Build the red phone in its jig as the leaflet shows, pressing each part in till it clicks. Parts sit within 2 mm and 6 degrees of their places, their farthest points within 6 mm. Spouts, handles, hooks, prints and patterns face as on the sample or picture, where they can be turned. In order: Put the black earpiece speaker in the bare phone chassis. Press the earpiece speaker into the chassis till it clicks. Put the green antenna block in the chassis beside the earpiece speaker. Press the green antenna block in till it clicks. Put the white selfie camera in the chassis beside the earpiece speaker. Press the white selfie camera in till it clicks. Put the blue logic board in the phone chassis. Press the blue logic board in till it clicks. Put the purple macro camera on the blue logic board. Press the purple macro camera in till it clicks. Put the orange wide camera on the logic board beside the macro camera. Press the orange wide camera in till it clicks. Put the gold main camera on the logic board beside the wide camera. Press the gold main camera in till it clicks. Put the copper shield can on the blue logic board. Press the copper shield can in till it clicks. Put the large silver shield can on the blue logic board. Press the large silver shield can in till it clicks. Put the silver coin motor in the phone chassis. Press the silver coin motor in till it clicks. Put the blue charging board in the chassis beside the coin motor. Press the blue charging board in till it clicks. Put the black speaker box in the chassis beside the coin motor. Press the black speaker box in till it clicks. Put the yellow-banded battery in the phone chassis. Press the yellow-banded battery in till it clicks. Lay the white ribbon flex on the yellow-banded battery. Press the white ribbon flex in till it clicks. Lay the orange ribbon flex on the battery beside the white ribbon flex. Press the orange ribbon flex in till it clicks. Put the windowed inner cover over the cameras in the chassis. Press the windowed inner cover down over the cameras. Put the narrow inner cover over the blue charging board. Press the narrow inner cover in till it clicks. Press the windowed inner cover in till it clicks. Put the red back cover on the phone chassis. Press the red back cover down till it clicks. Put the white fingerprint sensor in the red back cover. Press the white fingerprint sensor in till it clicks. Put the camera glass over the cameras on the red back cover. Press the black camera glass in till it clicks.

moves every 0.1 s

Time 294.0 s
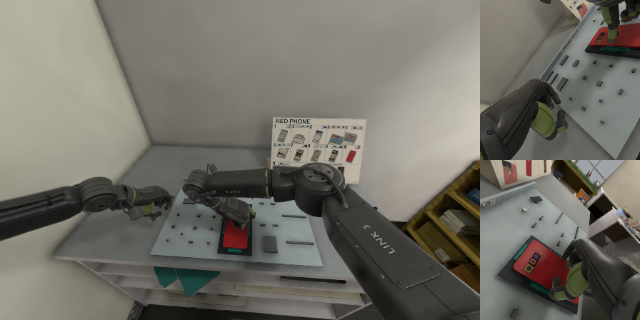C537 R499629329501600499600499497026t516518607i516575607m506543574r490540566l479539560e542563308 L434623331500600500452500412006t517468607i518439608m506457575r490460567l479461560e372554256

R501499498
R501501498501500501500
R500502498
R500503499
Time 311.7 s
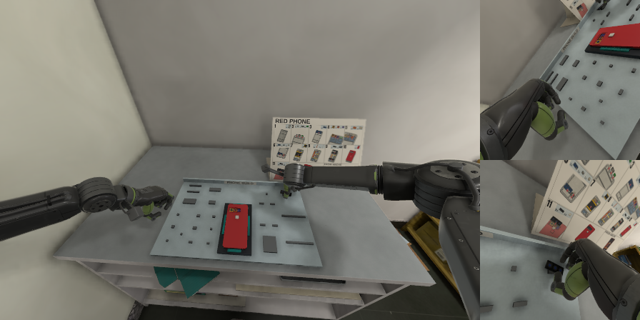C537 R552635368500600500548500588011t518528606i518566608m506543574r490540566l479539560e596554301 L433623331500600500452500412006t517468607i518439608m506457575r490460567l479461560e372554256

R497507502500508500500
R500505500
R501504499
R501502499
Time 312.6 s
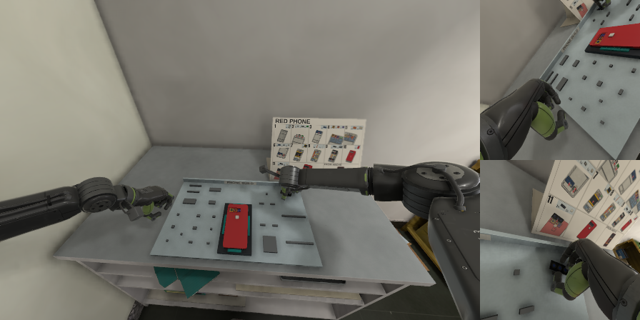C537 R551638368500600500552500585010t518529606i518565608m506543574r490540566l479539560e593557303 L433623331500600500452500412006t517468607i518439608m506457575r490460567l479461560e372554256

Ri500495500
Rt500498500i500499500
Rt500500499i500498499m500500498r500501499l500500499
Rm501500497r500500497l500500497
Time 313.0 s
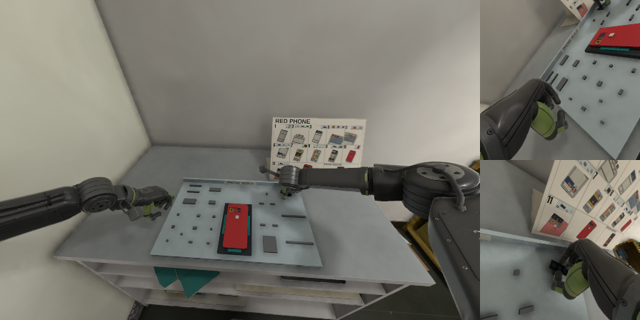C537 R551637368500600500552500585008t518530606i518562608m506543574r490540566l479539559e593557303 L433623331500600500453500412006t517468607i518439608m506457575r490460567l479461560e372554256

Rt500502499i500497499
Rm500500497r500500497
Rm500500497l500501498
Rr500501498
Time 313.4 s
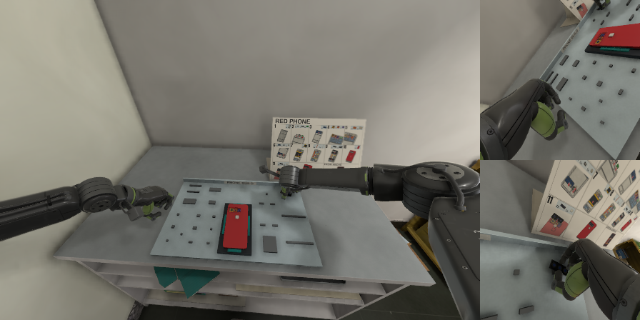C537 R551637368500600500552500585007t518531606i518562608m506544570r490540562l479539556e593557303 L433623331500600500452500412006t517468607i518439608m506457575r490460567l479461560e372554256

Rm500500498
hold
R500498499
R500496499
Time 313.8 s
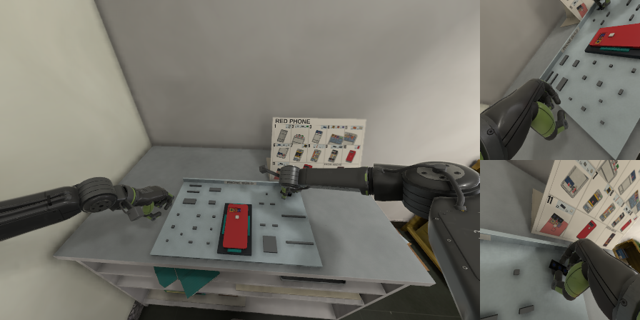C537 R551637368500600500552500585007t518531606i518562608m506544568r490541561l478540555e593557303 L433623331500600500452500412006t517468607i518439608m506457575r490460567l479461560e372554256

R501493499
R501491499
R497490498500498500500
R492489496500496500500
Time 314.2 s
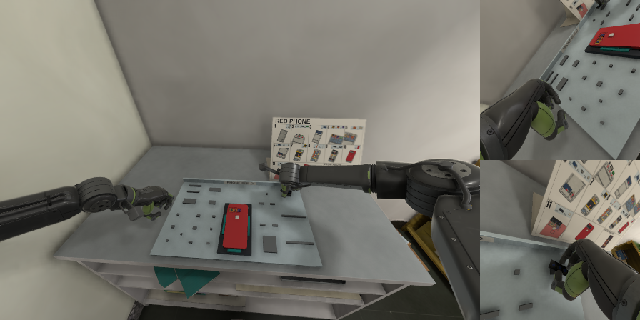C537 R550634368500600500550500587007t518531606i518562608m506543568r490541561l478540555e593555303 L433623331500600500452500412006t517468607i518439608m506457575r490460567l479461560e372554256

R484489492500494500500
R475490488500493500500
R467492484500493500500e487494506
R462493482500493500500e484494507
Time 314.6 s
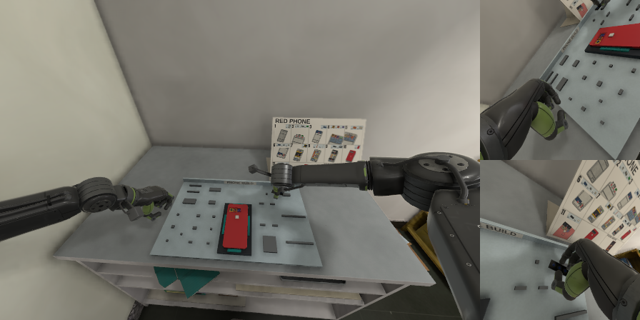C537 R538630362501600500541500591007t518531606i518562608m506543568r490541561l478540555e590552304 L433623331500600500452500412006t517468607i518439608m506457575r490460567l479461560e372554256

R460495481500493501500e481496508
R459496481500493501500
R459497481500493500500
R459498481500493500500
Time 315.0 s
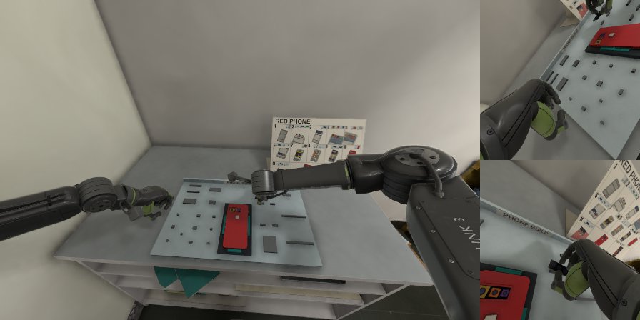C537 R520629354500600500531500595007t518531606i518562608m506543568r490541561l478540555e581551307 L433623331500600500452500412006t517468607i518439608m506457575r490460567l479461560e372554256

R459499481500492500500
R460500482500492500500
R464500483500493500500
R469501485500493501500
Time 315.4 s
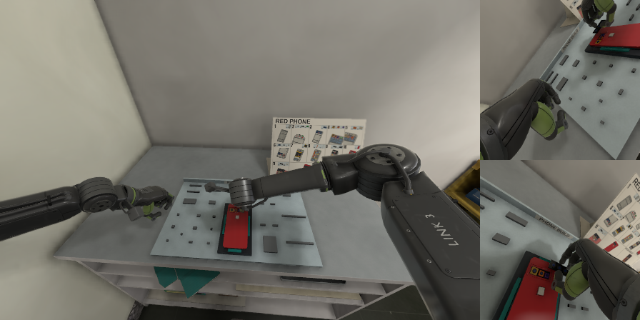C537 R503629346501600500520500598007t518531606i518562608m506543568r490541561l478540555e570552310 L434623331500600500452500412006t517468607i518439608m506457575r490460567l479461560e372554256

R476502488500494501500
R483502491500495500500
R490502495500496500500
R496501498500497500500
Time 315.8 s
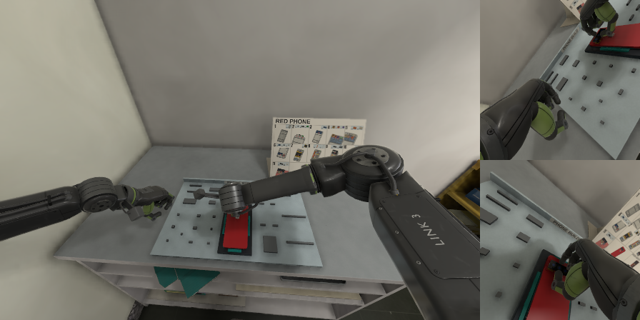C537 R497631343501600500513500599007t518531606i518562608m506543568r490541561l478540555e564553310 L434623331500600500452500412006t517468607i518439608m506457575r490460567l479461560e372554256

R500500499
hold
hold
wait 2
R502500499500497503500
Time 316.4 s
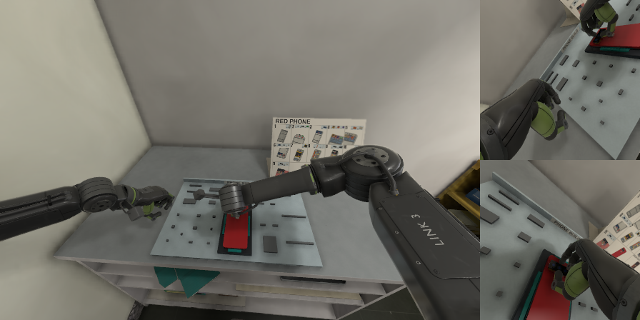C537 R497631343500600500513500599007t518531606i518562608m506543568r490541561l478540555e564553310 L434623331500600500452500412006t517468607i518439608m506457575r490460567l479461560e372554256

R502501499501495506500
R502501499501495508500
R502501499500495507500
R502502499500497504500
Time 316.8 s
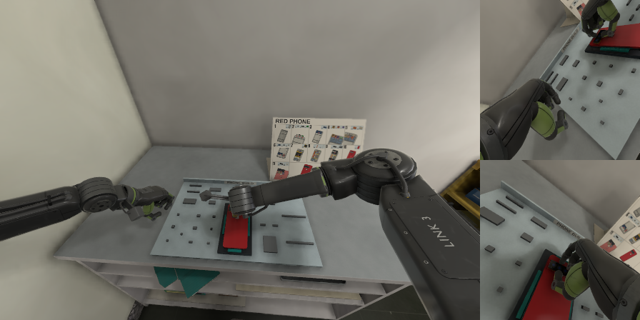C537 R497632343491600500505500600007t518531606i518562608m506543568r490541561l478540555e571555310 L434623331500600500452500412006t517468607i518439608m506457575r490460567l479461560e372554256

R501503499
R500502499
R500501499
R501500499
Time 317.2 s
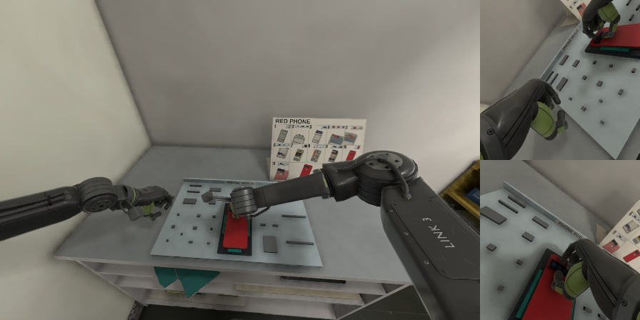C537 R497633343490599500504500600007t518531606i518562608m506543568r490541561l478540555e571556310 L434623331500600500452500412006t517468607i518439608m506457575r490460567l479461560e372554256

Rt499501500
R501499498t499500500i500499500
Rt500499500i500501500
R501499498t500497500i499503500
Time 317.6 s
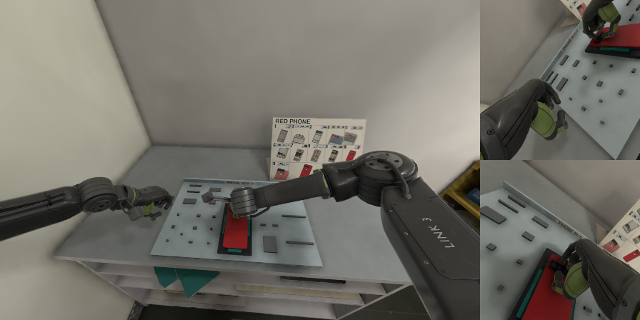C537 R497633343490599500504500600007t517531606i518562608m506543568r490541561l478540555e571556310 L434623331500600500452500412006t517468607i518439608m506457575r490460567l479461560e372554256

Ri500503500
R501498499
R501497499t501500500i500501500m500500503r500500502l500500502
R501497499t500501500m500500504
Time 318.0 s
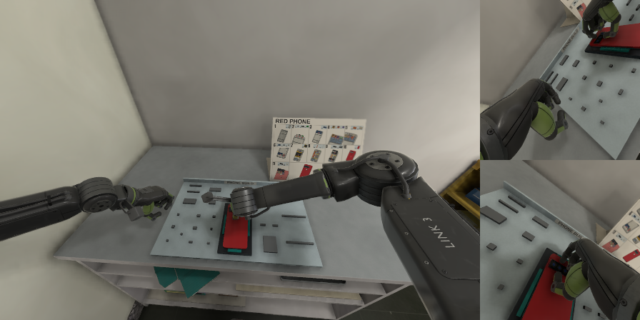C537 R497633343490599500504500600011t518528607i518565608m506543569r490541561l478540556e571556310 L434623331500600500452500412006t517468607i518439608m506457575r490460567l479461560e372554256

Rm500500505
Rr500500502l500500502
Rm500500502
Rt500505500i501495500r500499503l501499502
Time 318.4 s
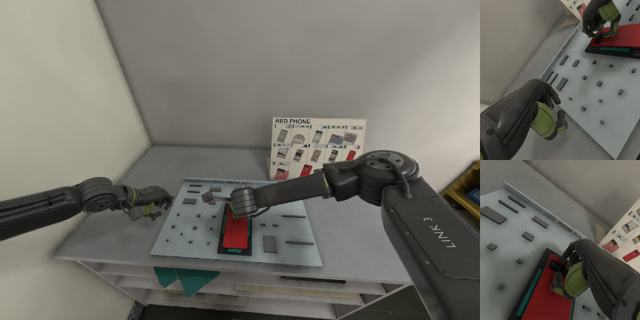C537 R497632343490599500504500600010t517529607i518565608m506543574r490541564l478540558e572555310 L434623331500600500452500412006t517468607i518439608m506457575r490460567l479461560e372554256

R501498500m500500501
R501498500500500498500i500494500
R501498500500500497500t500498499i500499499
R500499500500500497500t501504497i501494496m500500499r500501499l500500499
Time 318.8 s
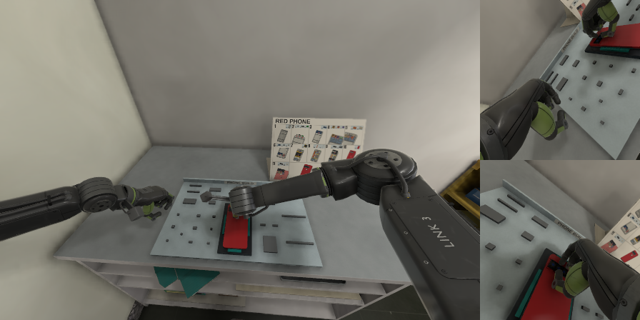C537 R497632343493600500505500600004t518532606i518560608m506543574r490540566l479539559e570555310 L434623331500600500452500412006t517468607i518439608m506457575r490460567l479461560e372554256

R500499500500500497500t501510495i502489494m500500497r500500497l500500497
R501499499500500497500t500503501i500496501m500501500r499500500l500500501
R501499500500500498500t499501502i500498503m500500501r500500501l500500501
R501498500500500498500t499499503i499499503r500500502
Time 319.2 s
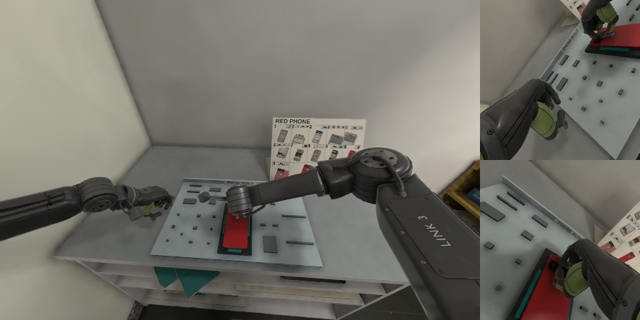C537 R497632344497600500505501600000t518537606i519554608m506543574r490540566l479539559e568554310 L434623331500600500452500412006t517468607i518439608m506457575r490460567l479461560e372554256

R501498500500500497500i500497501
R501499499500500497500t500504500
R501500499t500505500
R501500499
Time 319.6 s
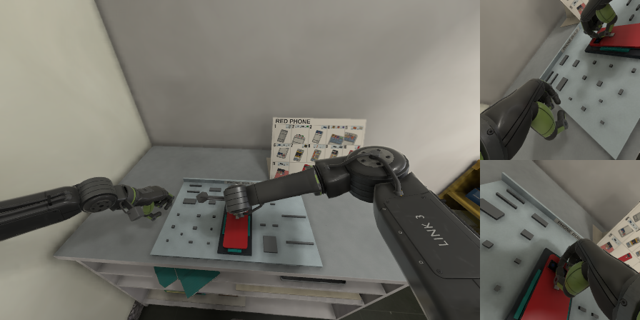C537 R497632344500600500505500600000t517540607i519552609m506543574r490540566l479539559e567554310 L434623331500600500452500412006t517468607i518439608m506457575r490460567l479461560e372554256

R501502499t501502498i501496498m500500499r500500499l500500499
R501504499m500500497r500500497l500500498
R501508499l500500497
R501511498t501508496i501493496m500500497r500500497
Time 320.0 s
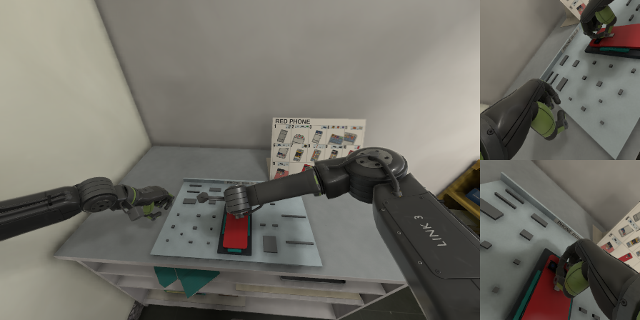C537 R497633345499600501505499600000t518540605i520550606m507543571r490540563l478539557e566554311 L434623331500600500452500412006t517468607i518439608m506457575r490460567l479461560e372554256

R500515497t502513493i502489493m500500497r500500497l501501498
R501519497t502516492i503487492m500500497r500500497l501501498
R501521497m500500497r500500497l501501498
R501522496t502515493m500500497r500500497l500500498
